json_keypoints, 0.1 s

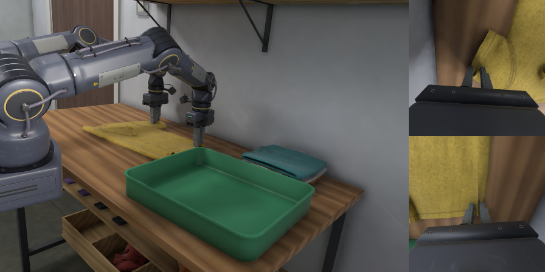R 658 -89 14, 0 0 -100, 98 20 0, 14. L 684 233 14, 0 -1 -100, -98 -20 0, 16. Base. Camera -84 -913 392, 65 70 -30, 75 -66 8
{"right": {"points": [657.4, -89.0, 134.2, 641.3, -92.6, 14.1, 674.3, -85.9, 14.2]}, "left": {"points": [683.5, 233.3, 134.3, 666.6, 229.1, 14.3, 701.6, 236.2, 14.4]}, "base": [0.0, 0.0, 0.000]}

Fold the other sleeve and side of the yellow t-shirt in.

{"right": {"points": [655.1, -89.3, 130.3, 640.5, -92.7, 10.4, 669.6, -86.7, 10.3]}, "left": {"points": [680.3, 232.4, 131.4, 665.4, 228.8, 11.3, 695.6, 235.0, 11.4]}, "base": [-0.1, 0.0, 0.000]}
